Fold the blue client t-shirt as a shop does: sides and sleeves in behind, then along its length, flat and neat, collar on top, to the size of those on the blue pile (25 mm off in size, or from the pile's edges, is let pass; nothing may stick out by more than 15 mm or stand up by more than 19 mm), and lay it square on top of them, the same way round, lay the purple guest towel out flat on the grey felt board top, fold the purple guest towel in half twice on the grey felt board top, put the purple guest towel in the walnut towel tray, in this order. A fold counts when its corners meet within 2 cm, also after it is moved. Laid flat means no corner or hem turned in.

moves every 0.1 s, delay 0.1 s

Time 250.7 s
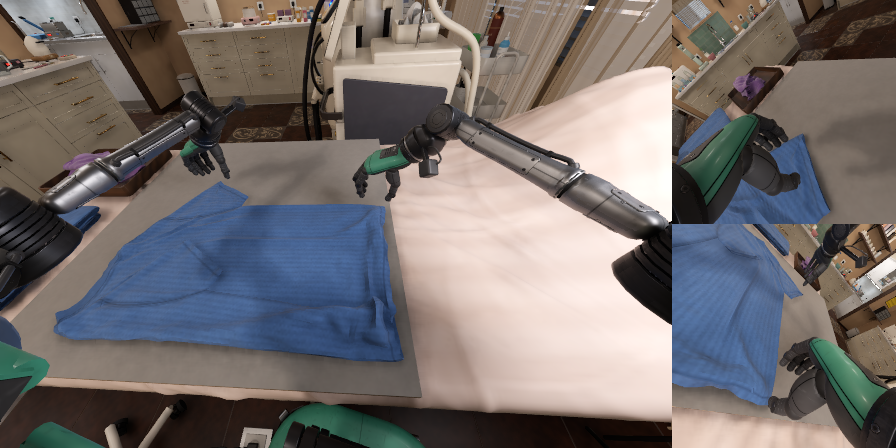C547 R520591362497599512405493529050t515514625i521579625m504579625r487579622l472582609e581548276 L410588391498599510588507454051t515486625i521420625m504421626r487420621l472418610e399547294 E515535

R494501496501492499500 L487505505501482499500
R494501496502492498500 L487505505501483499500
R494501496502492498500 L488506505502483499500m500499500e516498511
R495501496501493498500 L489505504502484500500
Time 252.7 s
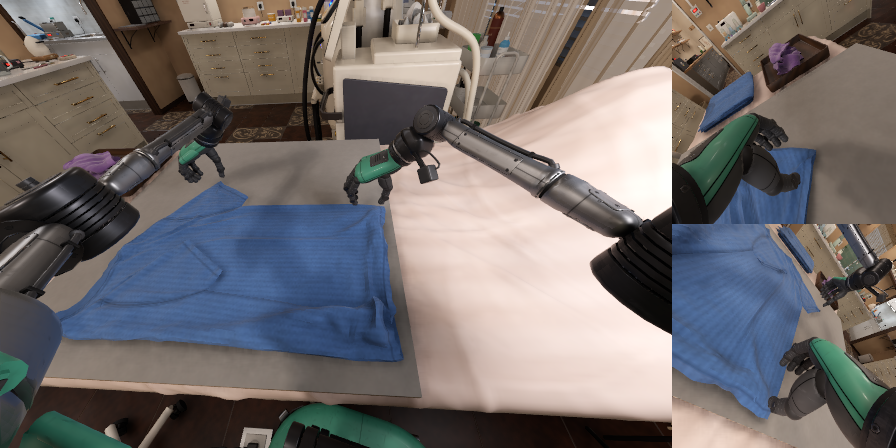C547 R515592359498599516400497509050t515514625i521579625m504579625r487579622l472582609e577548278 L401592395495599512600505498051t515486625i521420625m504420626r487420621l472418610e414547303 E515535

R501514506 L499514503
R501514506 L498514502
R500513506 L499513502
R500512506 L499512502
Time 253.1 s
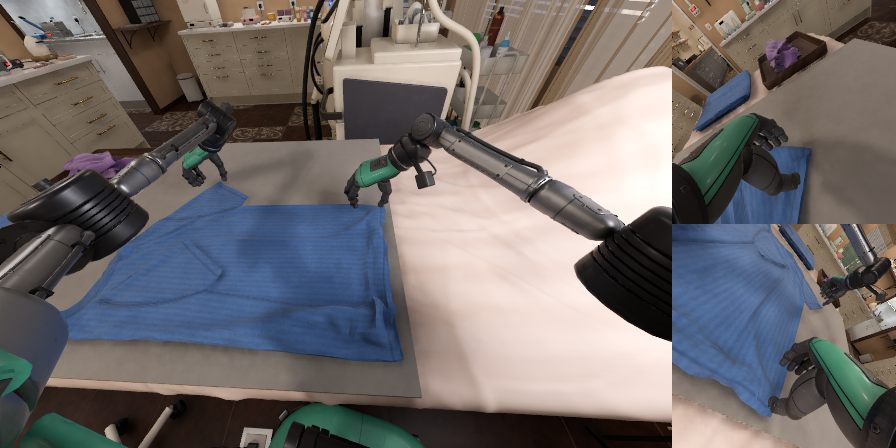C547 R516598361498599516400497509050t515514625i521579625m504579625r487579622l472582609e574550278 L400598396495599512600505498051t515486625i521420625m504420626r487420621l472418610e416548304 E515535

R501508504 L500507502
L500503500
hold
R500499499500499500500
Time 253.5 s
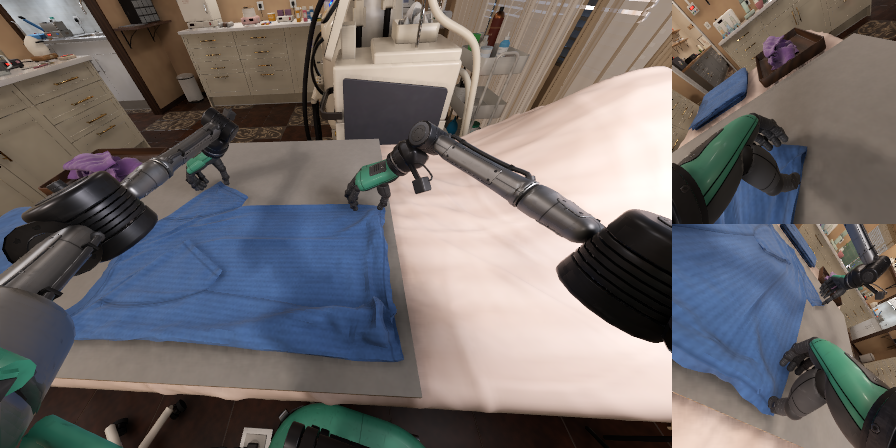C547 R516601363498599516400497509050t515514625i521579625m504579625r487579622l472582609e571551279 L400601397495599512600505498051t515486625i521420625m504420626r487420621l472418610e418549305 E515535

hold
hold
R500504500 L500504500
R500508500 L500508500
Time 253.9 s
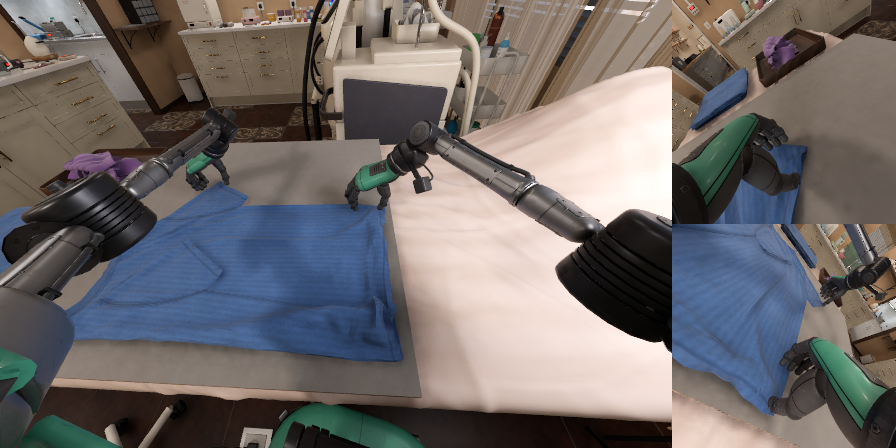C547 R516601363498599516400497508050t515514625i521579625m504579625r487579622l472582609e571551279 L400601397495599512600505498051t515486625i521420625m504420626r487420621l472418610e418550305 E515535

R500507499 L500507500
R500503499
R500503500t501500500
R500503500
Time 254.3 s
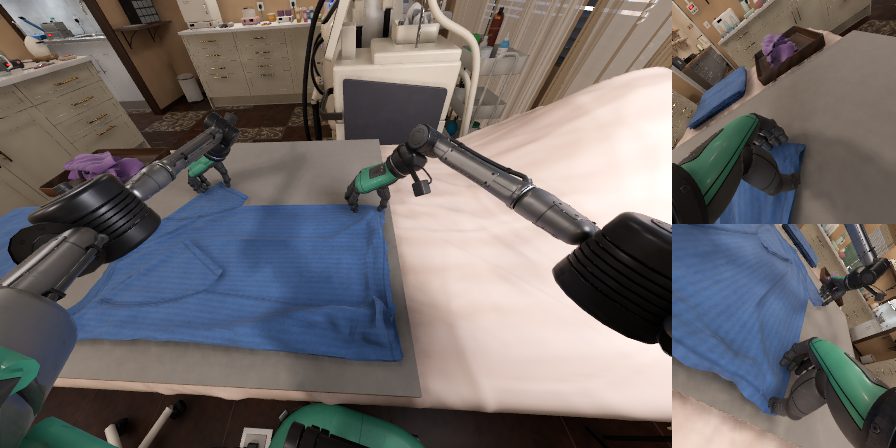C547 R516603363498599516400497508050t514514624i521579625m504579625r487579622l472582609e571552279 L400604397495599512600505498051t515486625i521420625m504420626r487420621l472418610e419550305 E515535

hold
Rt502501500 L500501500
L500503500
hold
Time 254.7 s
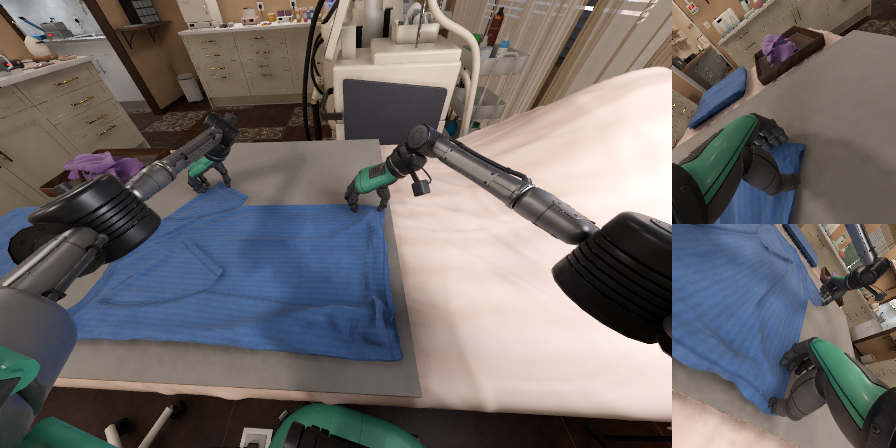C547 R516603363499599516400497508050t514514624i521579625m504579625r487579622l472582609e570552279 L400604397495599512600505498051t515486625i521420625m504420626r487420621l472418610e419551305 E515535

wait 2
Rt503501500 L500503500
L500504500
Lt499501500
Lt499501499
Ri500499500 Lt499502499
Rt503501501
Rt502501501r500499500l501498500 Lt499500500i500501500m500501499r500502500l501501500
Rt501506500i500497500m500499500r500494500l500494500 Lt500495500i500503499m500502499r500506500l501506500
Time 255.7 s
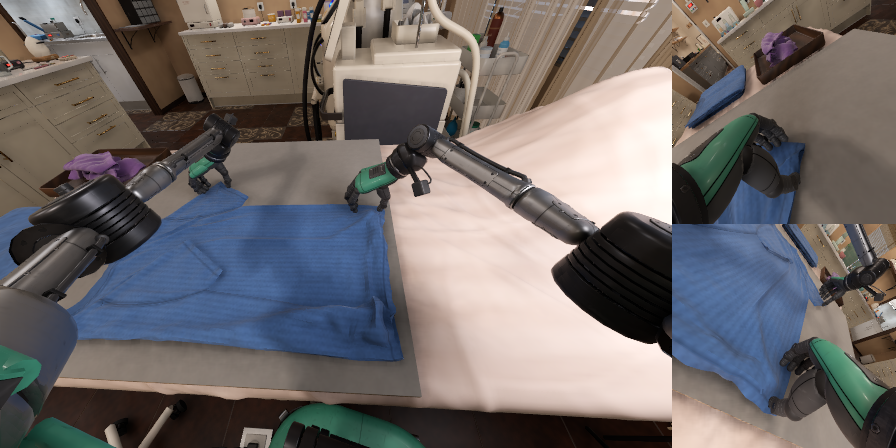C547 R516603363499599516400497508050t514514624i521579625m504579625r487579622l472582609e570552280 L400604397496599513600504498051t515487624i521420625m504420626r487420621l472418610e419551305 E515535

Rt501510499i500495500m501497500l500494500 Lt500490500i500505499m500503499
Rt502513498i500494499m501496499 Lt500490500m500503500
Rt502513498i500494499m500496499r500497500l500497500 Lt500489499i500504500m500503500r500503500l500502500
Rt501508499m500497500r500497500l500497500 Li500504500m500503500r500503500l500503500
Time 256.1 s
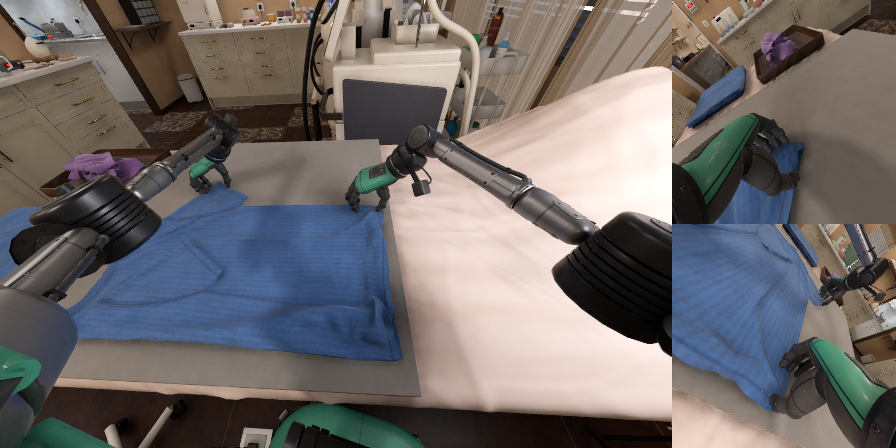C547 R516603363499599516400497508041t514520624i521576625m504576625r487574622l472576609e570552280 L400604397496599513600504498043t516482624i521425625m504423625r487425621l473424610e419551305 E515535

Rt501503500i500497500r500497500l500497500 Lm500503500r500504500l500504500
Rt501499500i500499500r500499500l500499500 Lt500498500m500503500r500503500l500504500
Rt500497501r500502500l500502500 Lr500503500
Rt500495501i500501500r500504500l500504500 Lt499500500i500499500m500501500r501500500l499500500
